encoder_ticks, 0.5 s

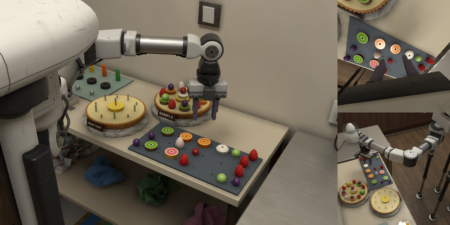R joints -35 96 91 93 84 89 84, 773 -113 119, 0 0 -100, 62 -79 -1, 47. Torso joints 676. Base. Camera -147 -550 729, 73 45 -51, 54 -84 3
1655,3144,3080,3106,3000,3064,3000,47,676,0,0,2048

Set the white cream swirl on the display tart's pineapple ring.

1763,3106,3126,3047,3037,3019,2877,47,676,0,0,2048
